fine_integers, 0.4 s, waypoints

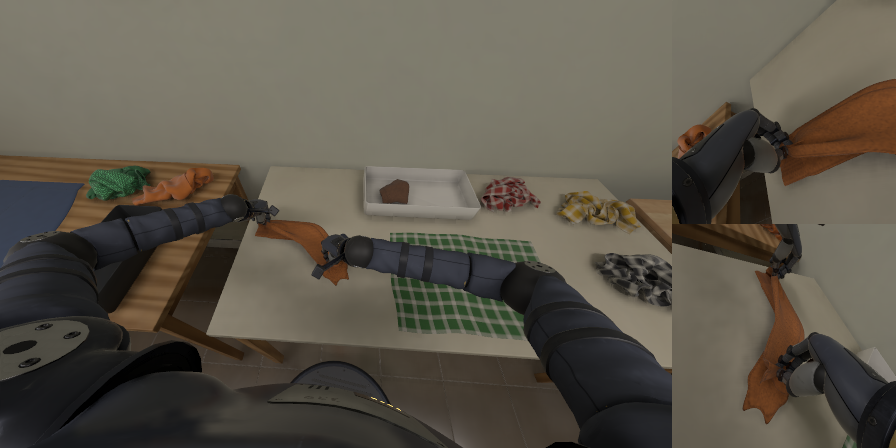R 456 98 844, 0 0 -100, 73 69 0, 0, tips 17 49 121, 24 58 126, 5 51 123, -13 50 122, -27 52 110. L 562 370 834, 0 0 -100, -99 -16 0, 0, tips 11 -50 120, 22 -57 126, 3 -60 126, -13 -52 122, -28 -54 109. Base. Head 12 52. Camera 124 16 1472, 60 13 -79, 21 -98 0
45566,9847,84422,12440,28838,55,0,1712,4924,12052,2358,5846,12610,454,5055,12300,-1258,4960,12200,-2713,5204,10955,56199,37000,83385,23953,-20311,-47,0,1126,-4956,12029,2171,-5739,12556,272,-6020,12627,-1259,-5188,12174,-2775,-5426,10901,0,0,0,2090,9074

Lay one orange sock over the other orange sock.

45530,9837,84346,12436,28851,50,0,2071,7504,10432,1926,3442,11480,416,4506,11996,-1259,5000,12201,-2703,5202,10956,56225,37058,83248,23954,-20309,-51,0,1954,-7526,10371,1960,-3572,11538,434,-4671,11976,-1257,-5242,12169,-2769,-5422,10902,-20,0,-3,2071,9075
